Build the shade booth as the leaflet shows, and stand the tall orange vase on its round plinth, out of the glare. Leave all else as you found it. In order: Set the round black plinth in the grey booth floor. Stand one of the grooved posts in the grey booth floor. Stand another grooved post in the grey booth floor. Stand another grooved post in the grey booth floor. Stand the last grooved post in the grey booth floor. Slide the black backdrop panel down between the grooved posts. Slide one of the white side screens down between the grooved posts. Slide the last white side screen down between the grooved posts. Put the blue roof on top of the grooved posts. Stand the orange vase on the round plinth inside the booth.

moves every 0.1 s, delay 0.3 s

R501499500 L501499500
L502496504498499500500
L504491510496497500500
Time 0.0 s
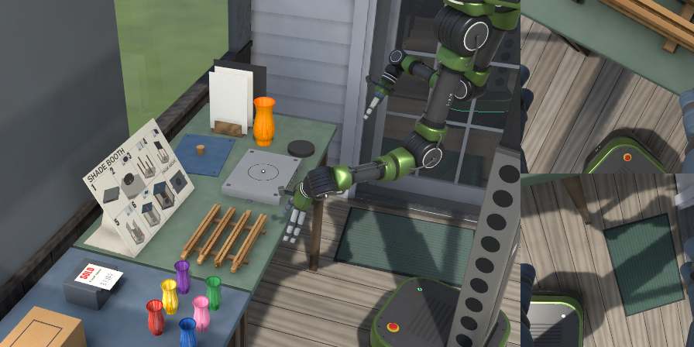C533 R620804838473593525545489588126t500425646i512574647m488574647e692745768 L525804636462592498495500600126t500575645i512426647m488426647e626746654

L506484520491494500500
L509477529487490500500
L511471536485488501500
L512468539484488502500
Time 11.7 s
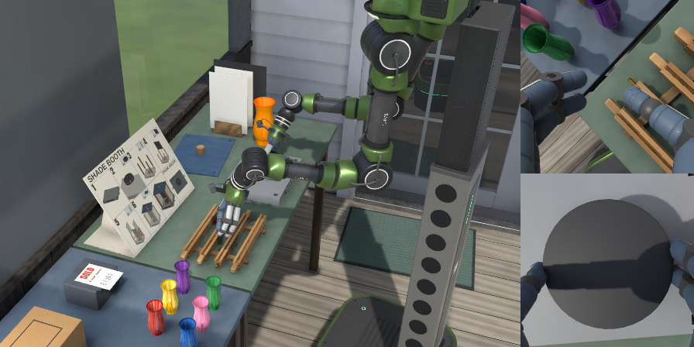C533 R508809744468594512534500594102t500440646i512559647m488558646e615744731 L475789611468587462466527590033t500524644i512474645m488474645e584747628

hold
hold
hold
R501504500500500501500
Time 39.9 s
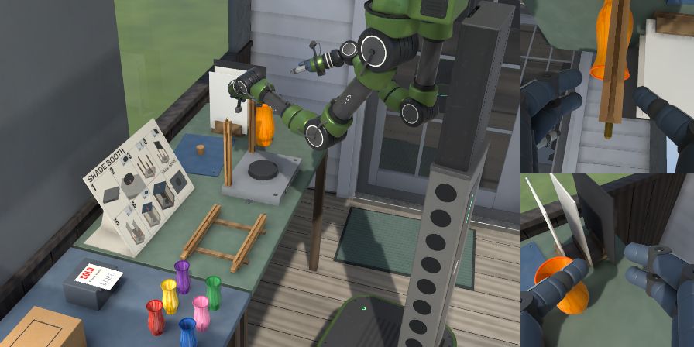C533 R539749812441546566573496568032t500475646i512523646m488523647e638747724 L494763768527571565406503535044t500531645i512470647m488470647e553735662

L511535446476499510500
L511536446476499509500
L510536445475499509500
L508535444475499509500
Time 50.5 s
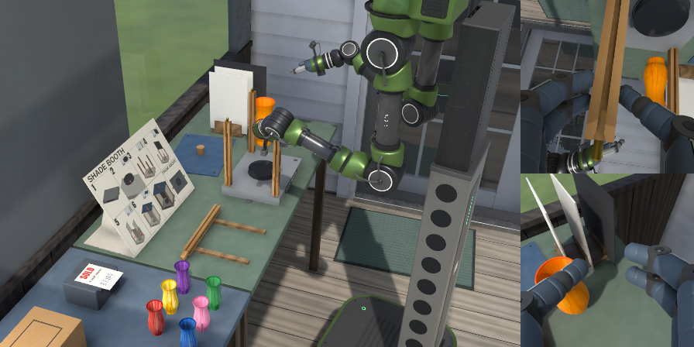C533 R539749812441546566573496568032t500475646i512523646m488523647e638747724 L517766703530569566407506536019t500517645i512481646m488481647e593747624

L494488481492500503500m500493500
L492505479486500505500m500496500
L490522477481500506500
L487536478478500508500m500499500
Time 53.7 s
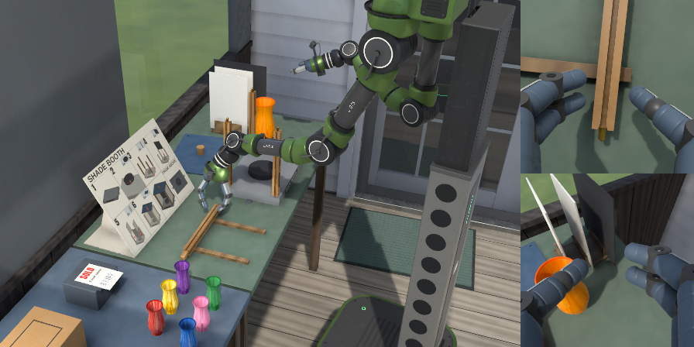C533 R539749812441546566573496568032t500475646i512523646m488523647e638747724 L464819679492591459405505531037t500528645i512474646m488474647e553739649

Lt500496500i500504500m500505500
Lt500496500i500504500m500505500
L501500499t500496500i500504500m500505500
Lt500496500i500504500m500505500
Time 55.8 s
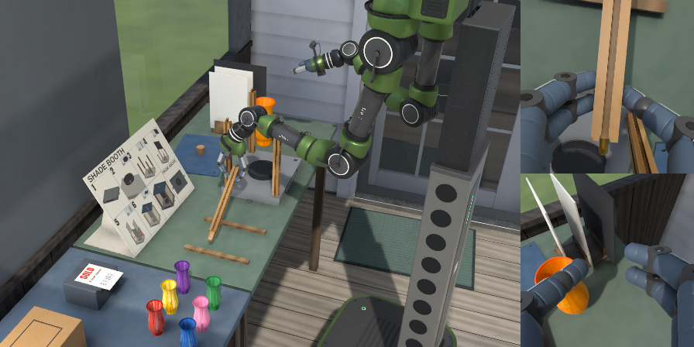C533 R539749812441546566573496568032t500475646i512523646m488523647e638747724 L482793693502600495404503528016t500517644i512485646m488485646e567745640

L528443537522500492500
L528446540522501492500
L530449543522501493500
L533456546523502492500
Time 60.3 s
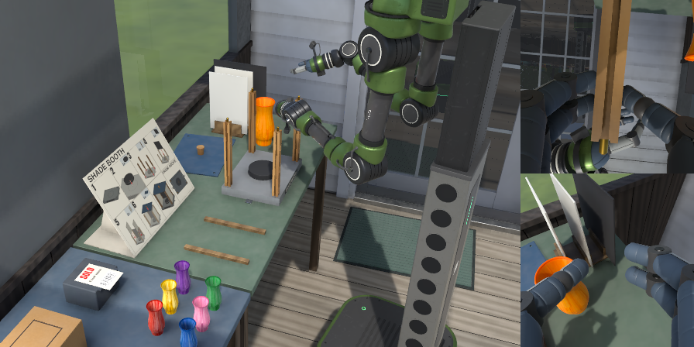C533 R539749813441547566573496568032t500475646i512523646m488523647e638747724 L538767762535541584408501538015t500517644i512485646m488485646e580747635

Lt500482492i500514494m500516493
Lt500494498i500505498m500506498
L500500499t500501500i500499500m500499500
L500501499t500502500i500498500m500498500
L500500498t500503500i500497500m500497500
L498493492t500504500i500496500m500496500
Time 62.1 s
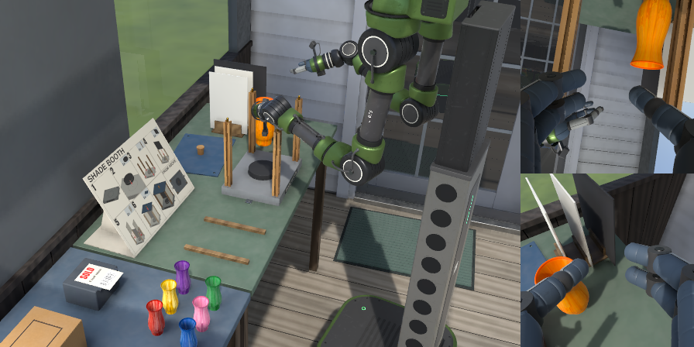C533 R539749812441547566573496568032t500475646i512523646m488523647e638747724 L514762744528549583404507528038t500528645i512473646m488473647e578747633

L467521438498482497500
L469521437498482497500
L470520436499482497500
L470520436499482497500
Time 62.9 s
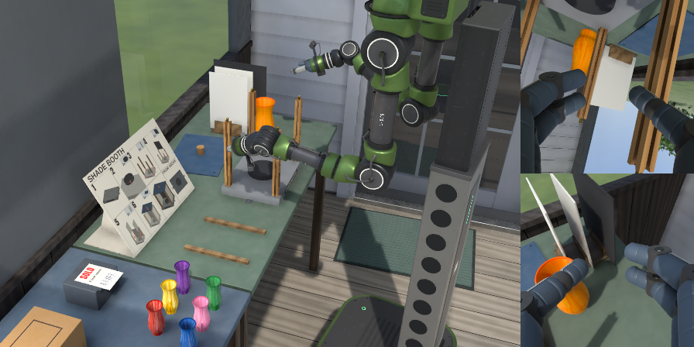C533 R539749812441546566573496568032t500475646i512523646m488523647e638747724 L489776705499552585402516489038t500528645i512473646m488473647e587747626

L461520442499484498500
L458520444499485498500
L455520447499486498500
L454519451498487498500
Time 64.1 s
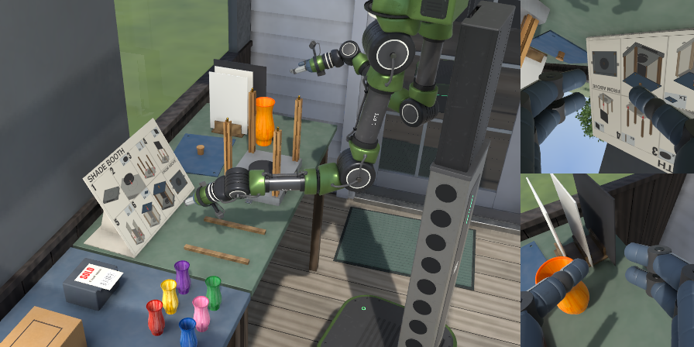C533 R539749812441546566573496568032t500475646i512523646m488523647e638747724 L454793659469555577416521450038t500528645i512473646m488473647e572746627

hold
B500495503
B500486509
B501476516
B502466522
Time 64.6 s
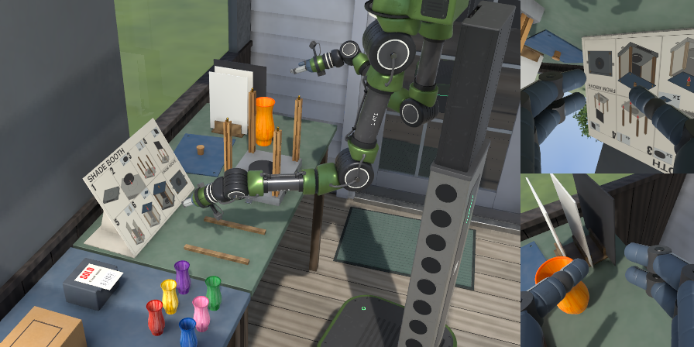C533 R539749812441546566573496568032t500475646i512523646m488523647e638747724 L453794658468556577416521450038t500528645i512473646m488473647e571746627

B502457527
B502448533
B503442537
B504437541
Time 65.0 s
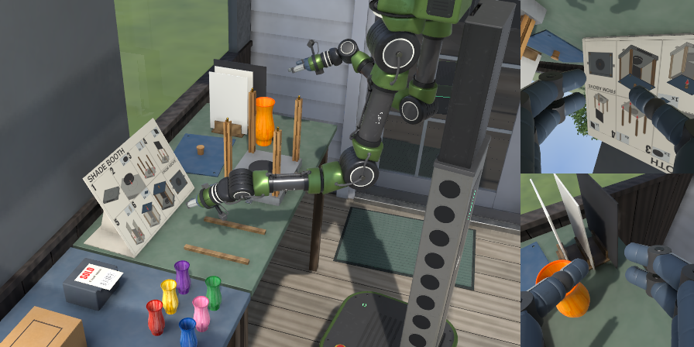C533 R537749815439546564571496571032t500475646i512523646m488523647e640747732 L457794658465555575418521446038t500528645i512473646m488473647e577746633

B504434543
B504432545
B504430546
L501499500 B505431546
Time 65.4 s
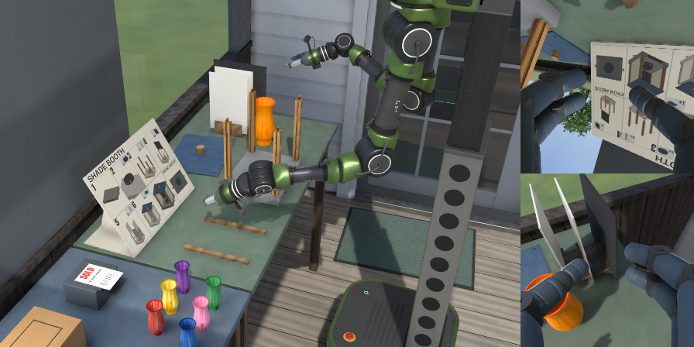C533 R532749827432546557563496578032t500475646i512523646m488523647e643747754 L469793662457556571424521438038t500528645i512473646m488473647e590746648

B504433544
B504437541
B503441538
B503448534
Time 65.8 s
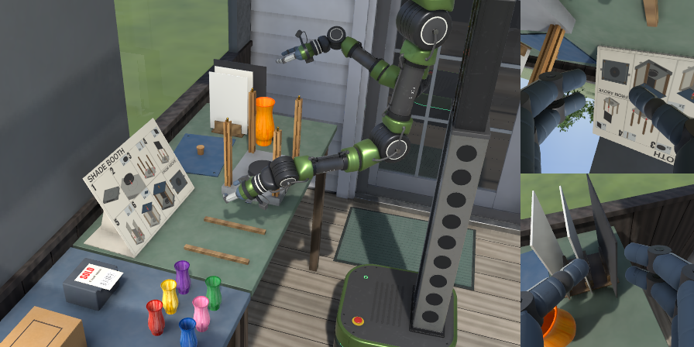C533 R524749839425546548552496585032t500475646i512523646m488523647e643747781 L483793667448556565433521429038t500528645i512473646m488473647e605746670

B502456529
B502465523
B501474517
B500484511
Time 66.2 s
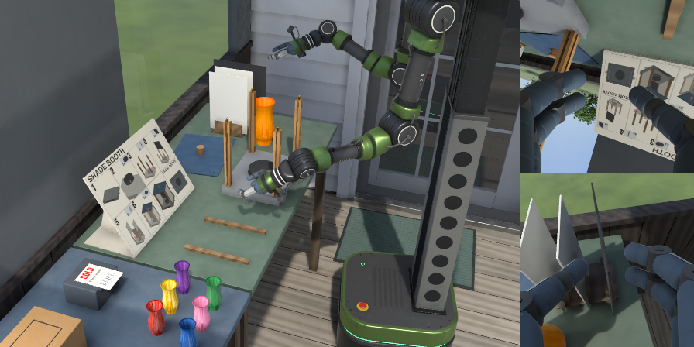C533 R515749849421547539542496591032t500475646i512523646m488523647e641747805 L494793674441556559441521422038t500528645i512473646m488473647e615746689

hold
hold
hold
hold
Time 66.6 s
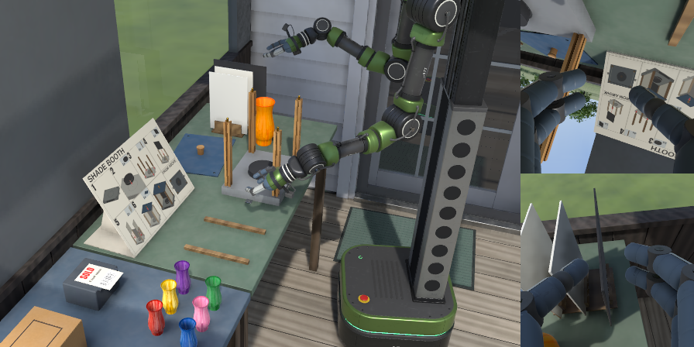C533 R511749853419547535537496593032t500475646i512523646m488523647e639747815 L499793677438556555446521419038t500528645i512473646m488473647e619746699

hold
hold
hold
hold
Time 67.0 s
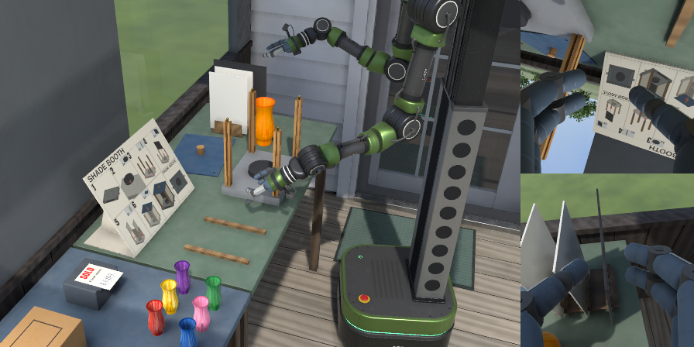C533 R511749852419546535537496593032t500475646i512523646m488523647e639747815 L499794676438556556446521419038t500528645i512473646m488473647e619746699

hold
R500500499
R496504501501501502500
R490510504503503504500
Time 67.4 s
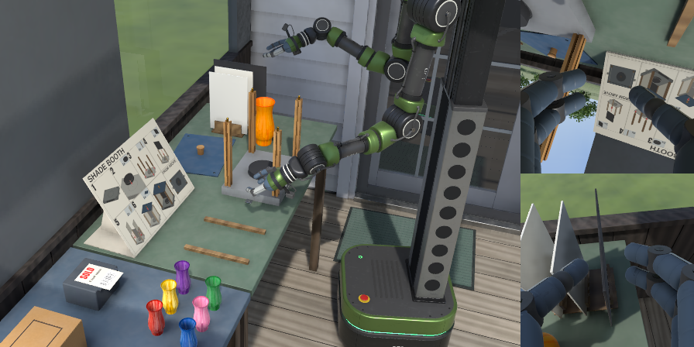C533 R511749853419546535537496593032t500475646i512523646m488523647e639747815 L499793677438556555446521419038t500528645i512473646m488473647e619746699

R483517506504505507500
R479521507505506509500
R480520506505506509500
R485517505504505507500
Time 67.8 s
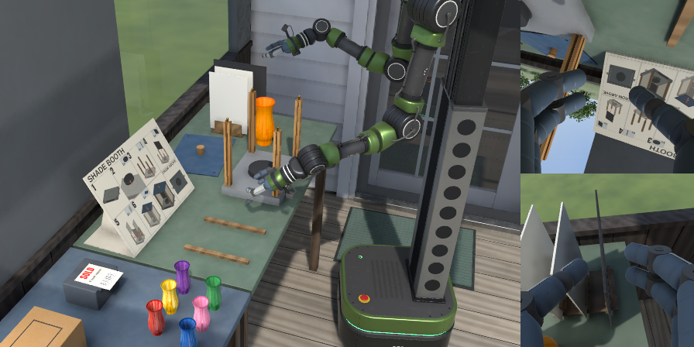C533 R510750853418545536538496592032t500475646i512523646m488523647e638747816 L499794677438556555446521419038t500528645i512473646m488473647e619746699

R492511503
R497506502
hold
hold
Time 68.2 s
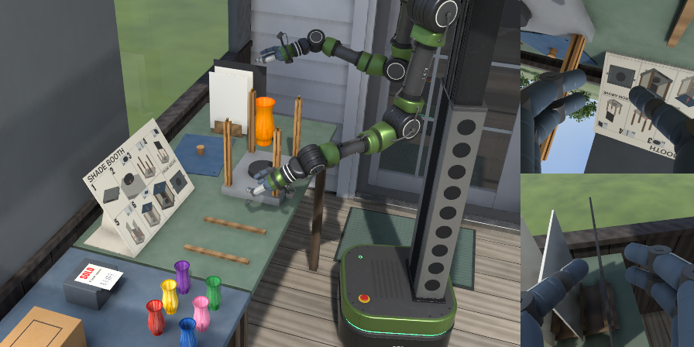C533 R503756855417536543544495590032t500475646i512523646m488523647e637747816 L499794677438556555446521419038t500528645i512473646m488473647e619746699

hold
R501509500t500505500i500496500m500496500
R502518499500501500500m500495500
R502526499t500505500i500496500m500495500
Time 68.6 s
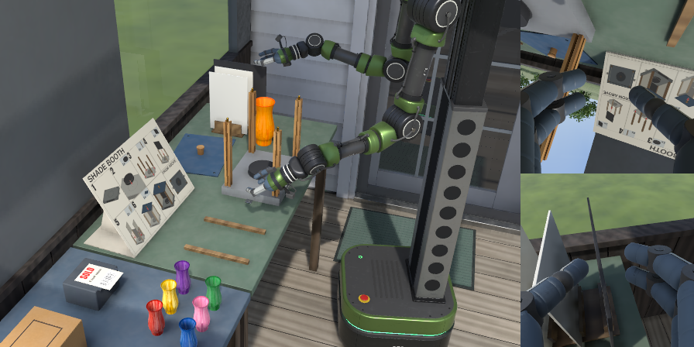C533 R502758855417534544545495589032t500475646i512523646m488523647e637747816 L499794677438556555446521419038t500528645i512473646m488473647e619746699

R502528499t500505500i500496500m500495500
R502524500t500505500i500496500m500495500
R501519500t500505500i500496500m500495500
Rt500505500i500496500m500495500
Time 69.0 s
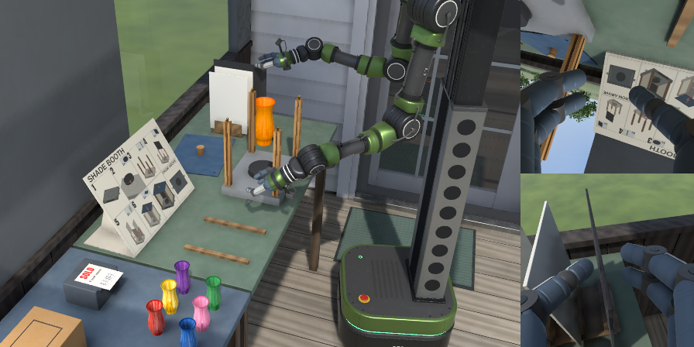C533 R502763855417534545546495589022t500480646i512520646m488519647e637747816 L499794677438556555446521419038t500528645i512473646m488473647e619746699

Rt500505500i500496500m500495500
R501501500t500505500i500496500m500495500
Rt500506500i500496500m500495500
Rt500506500i500496500m500495500
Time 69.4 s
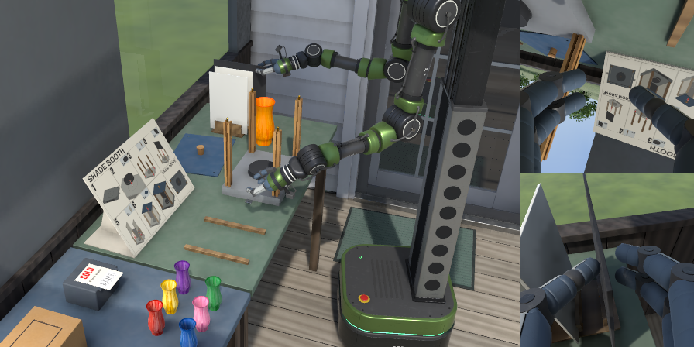C533 R502769855418534545546495589011t500486646i512515646m488513647e638747816 L499794677438556555446521419038t500528645i512473646m488473647e619746699

Rt500505500i500496500m500495500
Rt500500499i500495500m500499499
Rt500503499i500499500m500497499
R501498500t500513494i500493497m500490496
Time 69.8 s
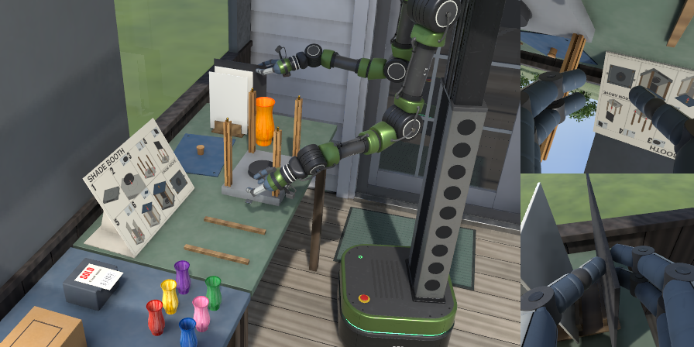C533 R502769855417534545546495589002t500491646i512511646m488510647e638747816 L499794677438556555446521419038t500528645i512473646m488473647e619746699

R501488500t500522488i500487493m500483492
R501475500t500527484i500481490m500478489
R501456500
R501442501500499501500t500525485m500478489
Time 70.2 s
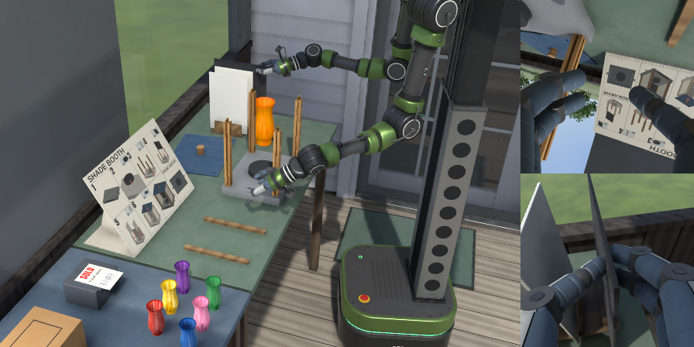C533 R502769855418534545546495589000t500493646i512509647m488509647e638747816 L499794677438556555446521419038t500528645i512473646m488473647e619746699

R500432502501497502500t500524485
R499427504501494503500
R497426506502491504500
R496426507502489505500
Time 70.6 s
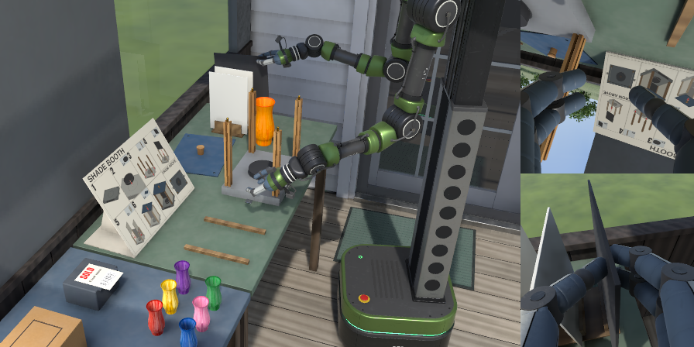C533 R502756855417534544546495589000t500494645i512509646m488508647e637747816 L499794677438556555446521419038t500528645i512473646m488473647e619746699

R495426507502487505500
R494425506502486505500
R494425503502485505500
R493426500502483505500
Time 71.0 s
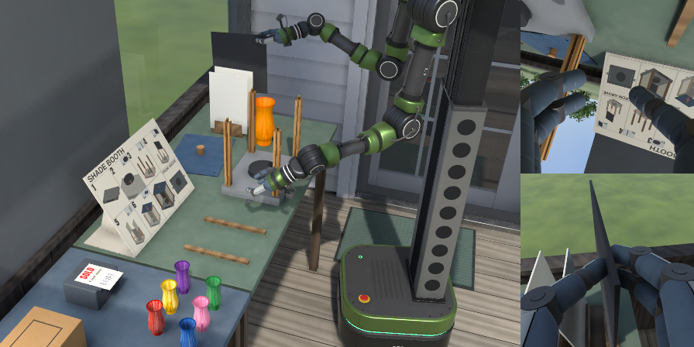C533 R501734857412531537537495593000t500494645i512509646m488508647e631747819 L499794677438556555446521419038t500528645i512473646m488473647e619746699

R492430493502481505500
R492435485501479504500
R492447472501477503500
R493460461500475501500
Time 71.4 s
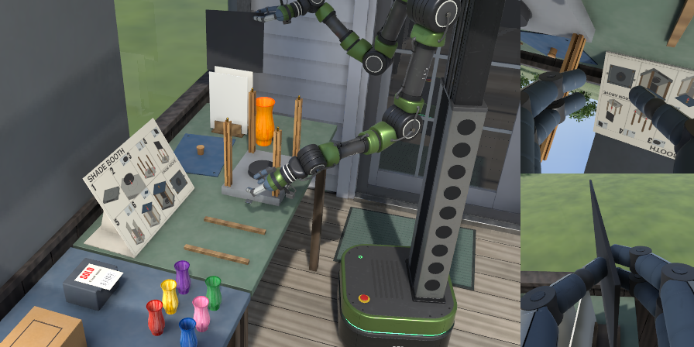C533 R498711857406526523522495597000t500494645i512509646m488508647e619744826 L499794677438556555446521419038t500528645i512473646m488473647e619746699

R494475449499474500500t500524486i500480489
R496486441499474499500
R497493435499474498500
R497497431499474498500
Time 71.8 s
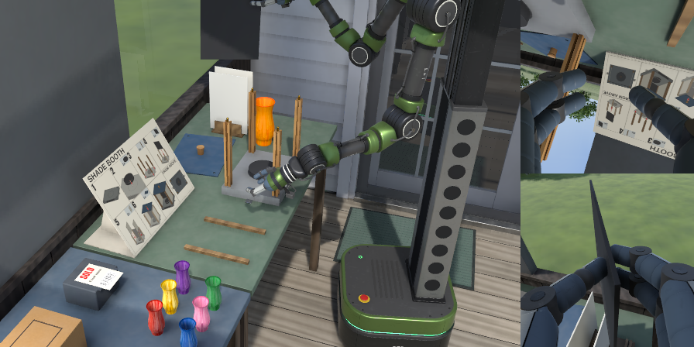C533 R495695848403523499498494600000t500494645i512509646m488508647e606739834 L499794677438556555446521419038t500528645i512473646m488473647e619746699

R497497429499474498500
R498496428499474499500
R498492429500474499500
R499490429500474500500
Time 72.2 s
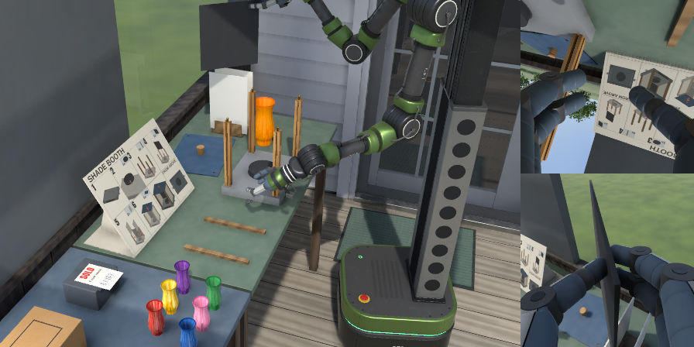C533 R494693828407526473470495595000t500494645i512509646m488508647e599736834 L499794677438556555446521419038t500528645i512473646m488473647e619746699

R499488431500474500500
R499488432499474500500
R499487433499474500500
R498488435499474500500
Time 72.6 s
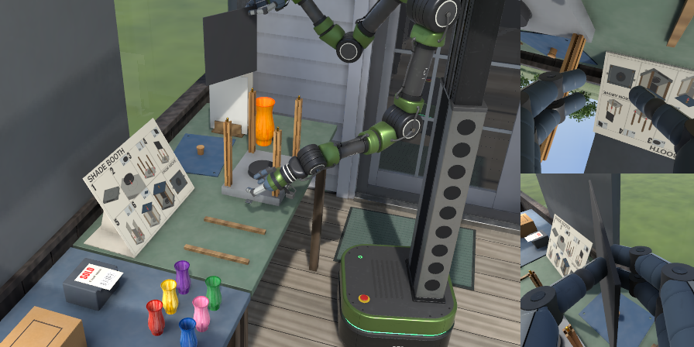C533 R493691805419527448446496584000t500494645i512509646m488508647e592733830 L499794677438556555446521419038t500528645i512473646m488473647e619746699

R498491440499475501500
R499496447500476501500
R500503460500480501500
R501508473500485501500
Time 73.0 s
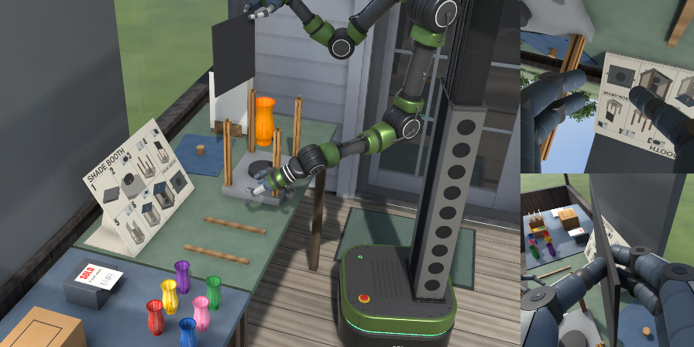C533 R493688786434527430427497568000t500494645i512509646m488508647e582728826 L499794677438556555446521419038t500528645i512473646m488473647e619746699

R501508486
hold
R502501499499498500500
hold
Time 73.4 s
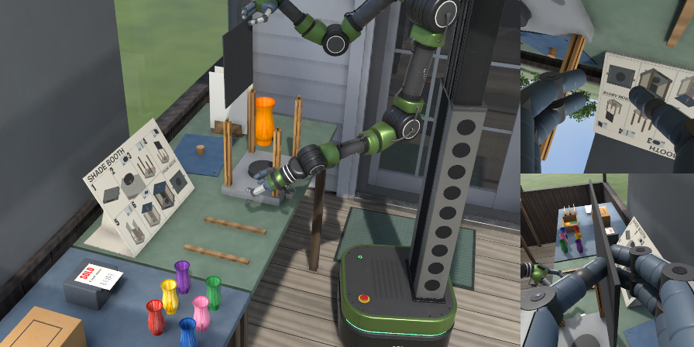C533 R492689770452526416413496548000t500494645i512509646m488508647e575722821 L499794676438556555446521419038t500528645i512473646m488473647e619746699

Rt500523487
hold
hold
R501501499501500501500
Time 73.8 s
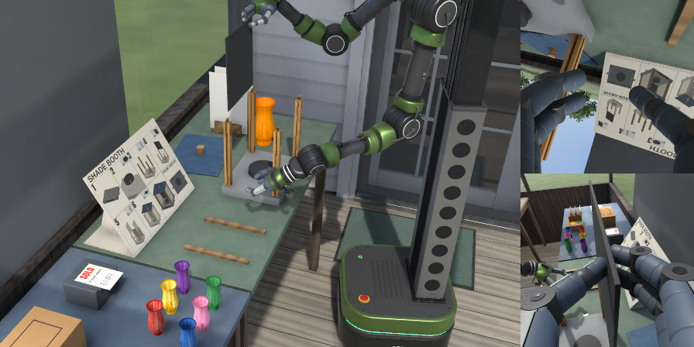C533 R492690770455526415411496546000t500494645i512509646m488508647e574722820 L499794677438556555446521419038t500528645i512473646m488473647e619746699

R501503497503499501500
R501505496504499501500
R501505496504499501500
R502504497
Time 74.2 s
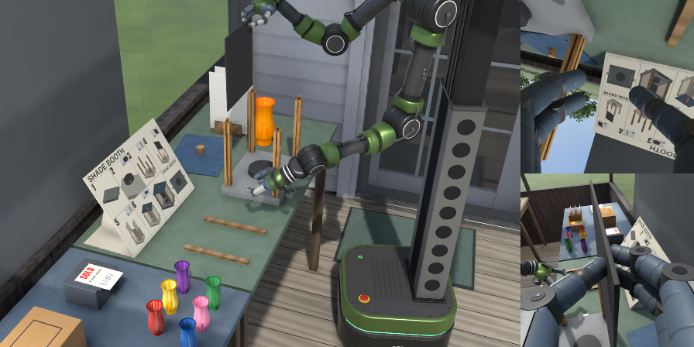C533 R492690769455526415411496546000t500494645i512509646m488508647e574722820 L499794677438556555446521419038t500528645i512473646m488473647e619746699

hold
R502500500501500500500
hold
hold
